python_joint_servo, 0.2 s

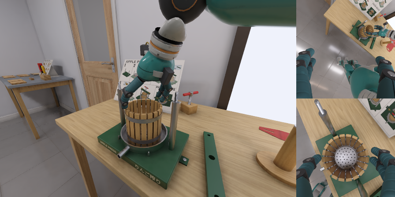R joints 83 36 -66 105 59 -75 140, 493 39 160, 41 29 -86, 59 -81 1, 106, tips 0 -62 146, 12 62 147, -12 61 147. L joints 90 134 -45 109 -40 96 -68, 251 413 485, 37 -30 -88, 3 -94 33, 126, tips 0 75 145, 12 -74 147, -12 -74 147. Torso joints 482. Base. Head 4 21. Camera 201 7 277, 93 7 -36, 8 -100 0
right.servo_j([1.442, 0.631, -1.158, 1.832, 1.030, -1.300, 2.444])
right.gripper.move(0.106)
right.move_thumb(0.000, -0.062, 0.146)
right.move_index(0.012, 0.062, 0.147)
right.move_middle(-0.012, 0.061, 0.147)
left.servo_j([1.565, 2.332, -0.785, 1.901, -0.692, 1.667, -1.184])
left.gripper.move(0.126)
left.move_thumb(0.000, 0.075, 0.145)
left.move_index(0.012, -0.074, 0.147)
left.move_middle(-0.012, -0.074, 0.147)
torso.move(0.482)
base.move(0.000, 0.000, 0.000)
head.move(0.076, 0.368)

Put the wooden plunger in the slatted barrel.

right.servo_j([1.504, 0.704, -1.106, 1.882, 1.141, -1.347, 2.428])
right.move_thumb(0.000, -0.067, 0.146)
right.move_index(0.012, 0.050, 0.147)
right.move_middle(-0.012, 0.065, 0.147)
left.servo_j([1.565, 2.331, -0.784, 1.902, -0.692, 1.667, -1.182])
